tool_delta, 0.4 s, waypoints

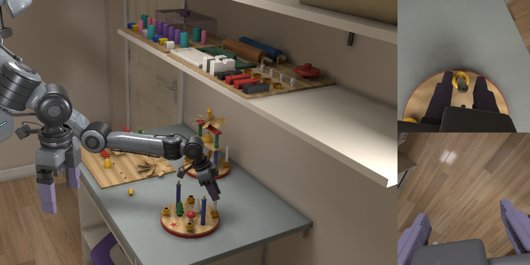R -277 540 853, 0 100 0, -23 0 -97, 94. L 99 918 1486, 43 90 -5, -12 1 -99, 30. Base. Camera 1043, 2 41 91, 100 -4 0

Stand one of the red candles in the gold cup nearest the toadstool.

L497471451502500498500 B500500500
